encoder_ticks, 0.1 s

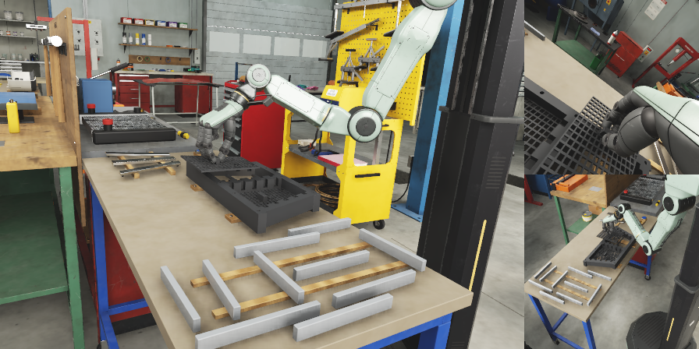R joints 8 16 100 19 -81 -27, 662 -3 113, 4 1 -100, 93 37 4, 6, tips 20 43 148, 31 68 149, 8 68 150, -13 52 67. Torso joints 746. Base. Camera 667 1161 398, -12 -95 -28, -99 11 5
2144,2230,3191,2261,1121,1737,6,20,43,148,31,68,149,8,68,150,-13,52,67,746,0,0,2048

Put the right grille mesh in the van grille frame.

2188,2193,3235,2284,1088,1699,0,23,67,139,29,57,145,7,56,144,-13,52,67,746,0,0,2048
